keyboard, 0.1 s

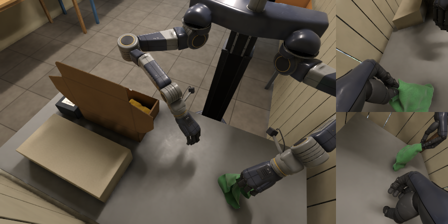R 124 744 412, 0 100 0, 73 0 -69, 30, tips 15 24 125, 21 69 125, 4 70 126, -13 70 122, -27 72 109. L 300 682 192, -2 100 -1, 95 2 32, 0, tips 13 -40 124, 22 -49 125, 5 -51 125, -13 -47 122, -28 -49 110. Base. Camera 1642, 3 81 59, 100 -4 0

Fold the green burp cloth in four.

L> d3 f7 w8
